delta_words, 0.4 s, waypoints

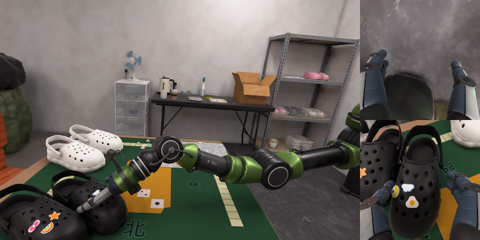R -202 376 460, -74 64 21, 27 0 96, 105, tips 0 -62 146, 12 61 146, -12 61 146. L 207 940 170, -21 98 -1, 98 21 3, 126, tips 0 75 145, 12 -74 147, -12 -74 147. Camera 1192, 2 29 96, 100 -8 0

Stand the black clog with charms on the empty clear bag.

R left 6 down 9 away 2 tipaway 0 open 1t500500500i500500500m500500500 L right 0
